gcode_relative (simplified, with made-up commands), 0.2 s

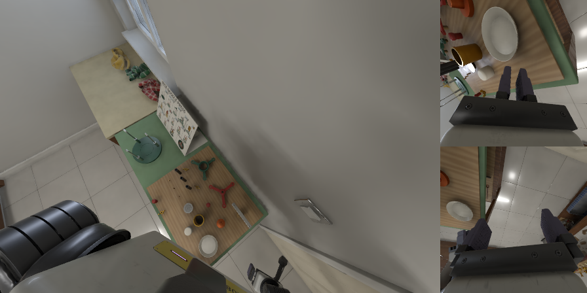R 50 -250 203, 0 0 -100, 0 -100 0, 94. L -84 6 71, 56 14 -82, -80 -19 -57, 14. Base. Head 27 68. Camera 211 26 959, 33 17 -93, 46 -89 0

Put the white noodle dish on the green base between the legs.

T2 G91 G1 X9.3 Y-9.9 Z-10.0
